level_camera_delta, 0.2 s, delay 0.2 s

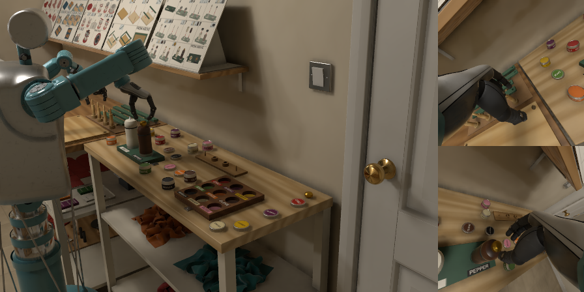R -311 473 1682, 0 100 0, 98 0 -19, 38, tips 15 20 125, 24 73 125, 6 73 125. L -574 482 2016, 6 99 -8, -77 0 -64, 43, tips 15 -7 125, 15 -86 125, 6 -44 74. Base. Camera 656, -1 34 94, 100 4 0

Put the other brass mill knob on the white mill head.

R537494424500504500499t500500500i500500499m500500500 L500499500500500500501t500500500i500500500m500500500 B500500500
